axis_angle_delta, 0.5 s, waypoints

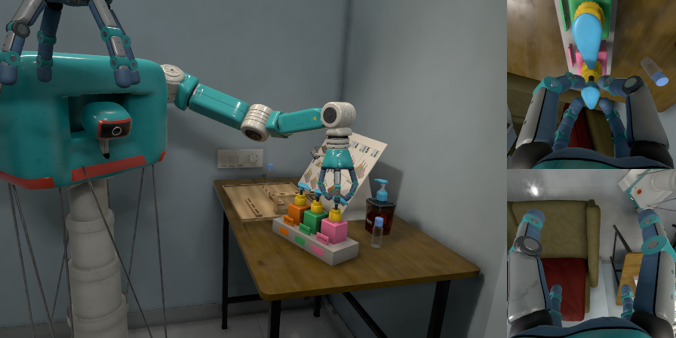R 513 -319 1215, 0 0 -100, 0 100 0, 126, tips 0 -73 123, 72 0 123, 0 72 123, -72 0 123. L 608 326 915, 11 -8 -99, -34 93 -11, 30, tips 0 20 123, 20 0 123, 0 -24 124, -24 0 123. Base. Camera 895 -562 1222, -51 82 -26, 84 53 3

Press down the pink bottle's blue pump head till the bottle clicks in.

right position: -0.1 0.0 0.0; rotation: -0.20 0.97 0.17 0.1
left position: 0.3 -0.2 2.2; rotation: 0.53 0.85 0.00 7.1; gripper: 3.8; thumb: 0.0 0.6 0.0; index: 0.6 0.0 0.0; middle: 0.0 -0.3 0.0; ring: -0.2 0.0 0.0
base: 0.0 0.0 0.0
